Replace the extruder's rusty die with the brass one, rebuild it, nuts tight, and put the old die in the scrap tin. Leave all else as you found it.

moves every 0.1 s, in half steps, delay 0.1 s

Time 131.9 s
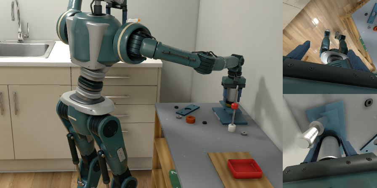C521 R625681709500600500400500491069e575615654 L473595754500600501572500431110e415556799

hold
R500498500
R500488500
R500474500
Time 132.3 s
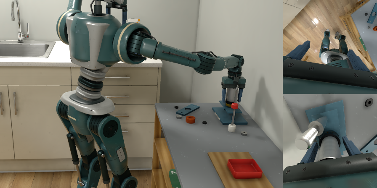C521 R625680709500600500400500491072e575615653 L473595754500600501572500431110e415556799

R500456500
R500438500
R500422500
R499416497
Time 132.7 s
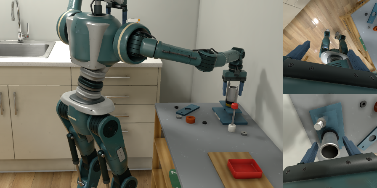C521 R625668709500600500400500491072e576610651 L473595754500600501572500431110e415556799

R497434482
R495462462
R493484435
R488496416
